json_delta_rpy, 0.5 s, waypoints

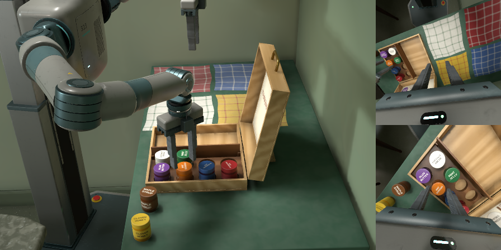R 489 -271 890, 0 1 -100, 67 74 0, 55. L 448 89 1108, 0 -1 -100, -5 100 -1, 47. Base. Camera 829 -1424 1751, -23 82 -52, 97 23 -5

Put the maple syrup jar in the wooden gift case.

{"right": {"position": {"x": -34.2, "y": -56.0, "z": 19.7}, "rotation": {"roll": 0.0, "pitch": 0.1, "yaw": 0.0}, "grip": 0.48}, "left": {"position": {"x": -0.4, "y": 0.0, "z": 0.2}}}
